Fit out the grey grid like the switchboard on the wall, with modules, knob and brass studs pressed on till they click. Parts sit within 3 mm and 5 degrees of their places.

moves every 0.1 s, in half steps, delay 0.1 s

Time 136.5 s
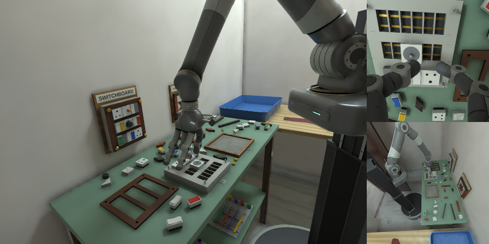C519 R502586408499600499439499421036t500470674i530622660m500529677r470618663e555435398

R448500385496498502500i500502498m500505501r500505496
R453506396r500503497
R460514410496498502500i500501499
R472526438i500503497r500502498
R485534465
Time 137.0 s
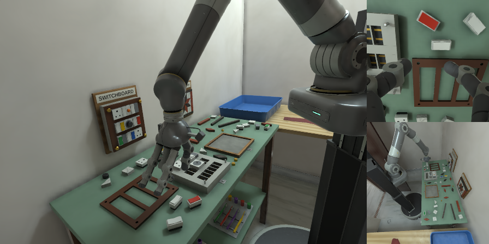C519 R489588380498600497441497420050t500462675i530622659m500536678r470622659e550442386

R493532486
R498522496t500499500
R498510501
R501504502
hold
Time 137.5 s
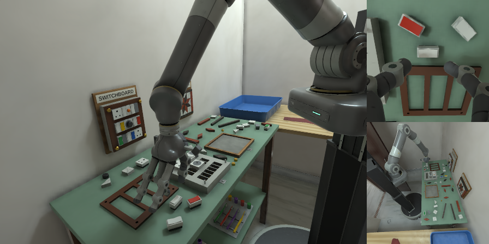C519 R488594377498600497441496420051t500462675i530622659m500536678r470623659e547445385

hold
R500506500
R500514500500498500500
R499528498
R498540496500496500500
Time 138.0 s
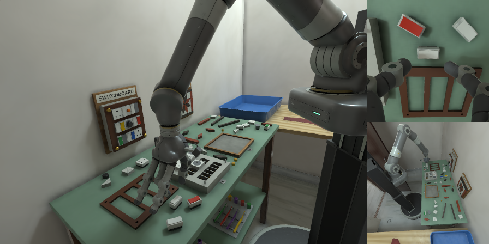C519 R488596377498600497441496419051t500462675i530622659m500536678r470623659e545447385

R501546497
R500542500
R500530500
R500518500
R500508500
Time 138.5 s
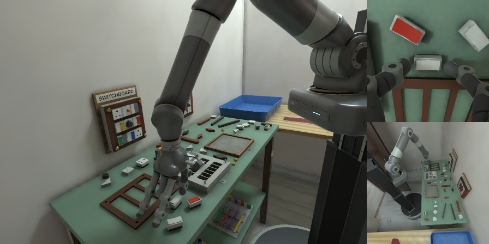C519 R488607377498600497443496418051t500462675i530622659m500536678r470623659e541454384

R500502500
hold
hold
Rt500508500i500502498m500495500r500502498
Rt500510500
Rt500504500m500495500
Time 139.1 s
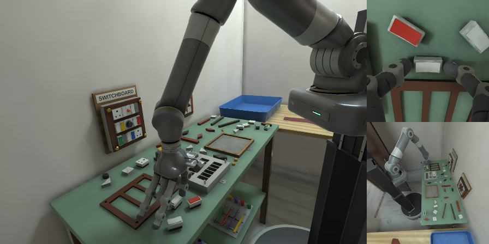C519 R488607377498600497443496418044t500466676i530622660m500533678r470622659e540454384

Ri500503497m500499500
Rt500502499i500502498m500492498r500501499
Rt500508498i500499501m500485496r500498502
Rt500513497i500495504m500480494r500494505
Ri500493506m500482495r500492506
R500502500t500514497i500492506m500482495r500491506
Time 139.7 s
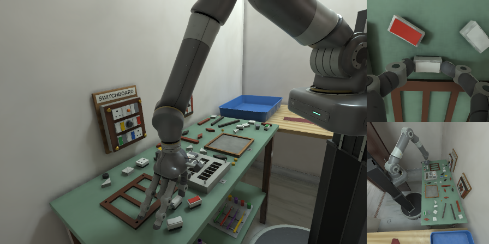C519 R488607377498600497443496418040t500467676i530618663m500530678r470618663e540454384

Ri500493505r500494504
R502502499i500495504r500498501
R502504499
R500500500
R500492500
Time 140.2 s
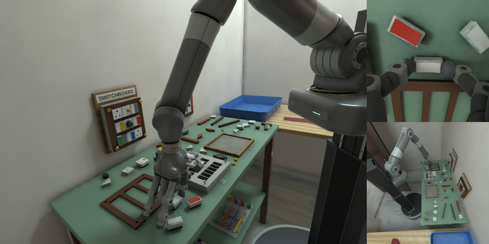C519 R488608377498600497443496418039t500468676i530608670m500531678r470604673e540454384

R500476500i500499500m500481494r500505497
R501456502e522470496
R503438505500504500500t500512496i500498501
R507424510500510500500i500494503
R514428529500524500500
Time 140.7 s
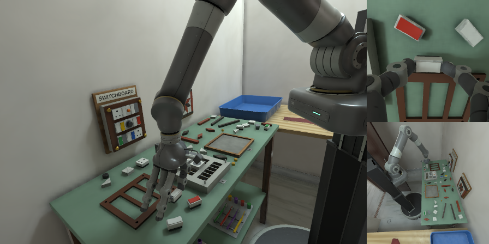C519 R488596377498600497441496420039t500468676i530607671m500531678r470608671e548445384

R526448554501546497500
R534472570501562497500i500495503
R536488574501566497500i500495502
R537496575501566497500
R536500578502568499500
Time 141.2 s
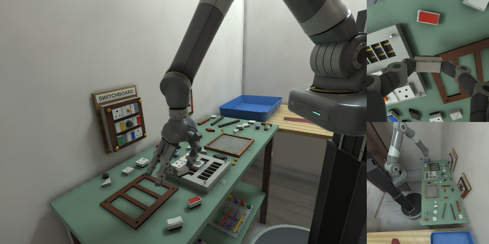C519 R496586394497600498409497458039t500468675i530598675m500531678r470608670e555436388

R535500576500568500500i500497501
R537500575500566500500
R537500575502566499500
R537502575502566499500e500498504
R534504570500562500500e497500508
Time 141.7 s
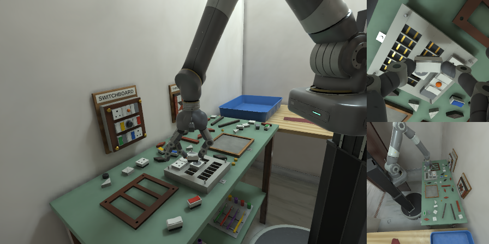C519 R506586415497600500403497522039t500468675i530594676m500531678r470608670e557434392

R531508563501554502500
R526516549503542501500
R517526534502530499500
R509530518500516500500
R504526507500506500500
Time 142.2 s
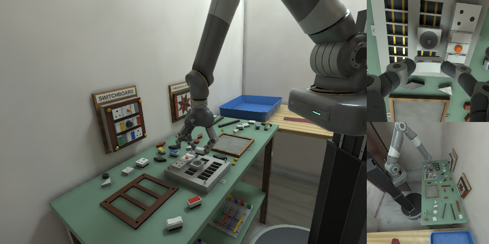C519 R513591429497600502420496560039t500468675i530594676m500531678r470608670e553437396

R501514502
hold
hold
R500500500
hold
R502502499
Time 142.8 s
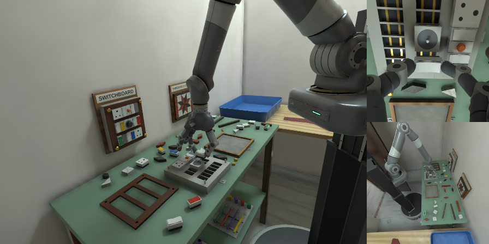C519 R513594429497600502421496561039t500468675i530594676m500531678r470608670e552438396

R502506499
R503512501
R503520501499500503500
R502524499
R500526500
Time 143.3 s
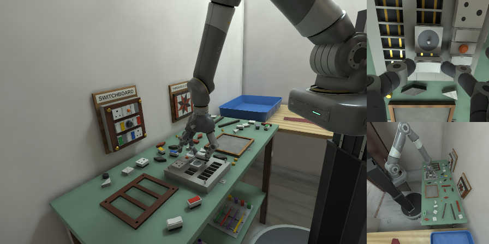C519 R514597429496600502421496561039t500468675i530594676m500531678r470608670e550440399

R500522500
R500516500
hold
R500508500
hold
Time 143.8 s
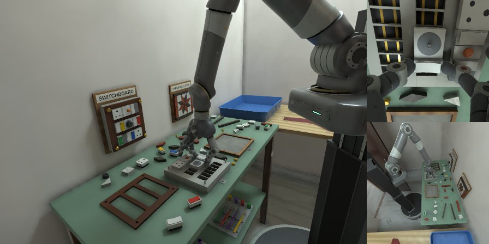C519 R514601429496600502421496561039t500468675i530594676m500530677r470608670e548442401

hold
Rt500509498m500486497
R500504500t500503499m500495499
Rt500499500m500501500
R502502499t500498500m500502500
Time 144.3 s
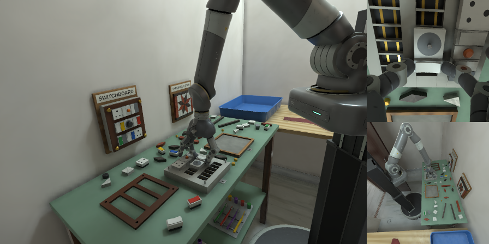C519 R514601429496600502421496561040t500467675i530594676m500531677r470608670e548442401

R502500499t500497500m500503500
R502498499m500502500
R500494500
R500488500i500502499r500501499
R500478500t500499500i500515492r500508494
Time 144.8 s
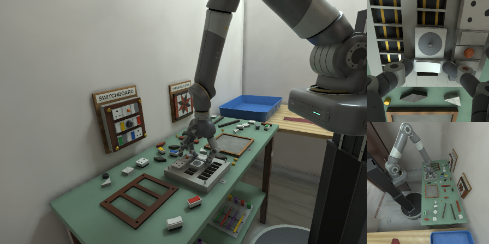C519 R514600429496600502421496561046t500464675i530594676m500534677r470608670e549441400

R500472500499500498500t500498500i500520489m500501500r500507495
R496478502497500495500i500517490m500501501r500515489
R493488504496500493500i500515490r500511491
Rt500499501i500512491r500509493
R498498501i500510492
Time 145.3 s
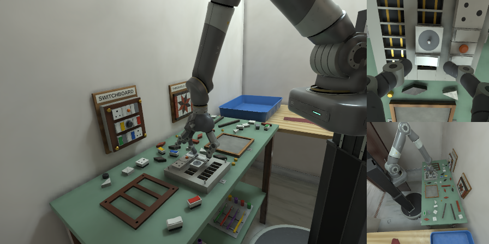C519 R513595429499600500421499561049t500463675i530617663m500535678r470618663e550440397

Rr500505496
Rr500504496
Rt500504500m500495500
R500502500t500512500m500488500
Rt500513500m500488500
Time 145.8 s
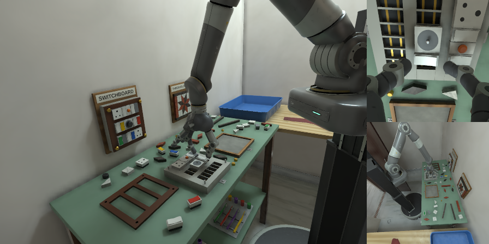C519 R513595429499600500421500561046t500464676i530624657m500533678r470621660e550440397

R500502500t500513500m500487500
R500502500t500502499m500498499
R500502500t500512496i500497503m500482494r500502498
R500502500t500504500i500501500m500496500r500504496
R500502500
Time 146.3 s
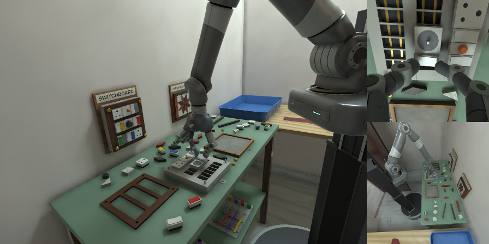C519 R513595429499600500421500561014t500478675i530624658m500515676r470620661e550440398

R500502500t500500501i500501499m500503502
R501502502t500514494i500498502m500478490r500502498
R501502502t500501500i500501499m500501500r500503497
R500502500r500503497
R500504500i500502498r500503497
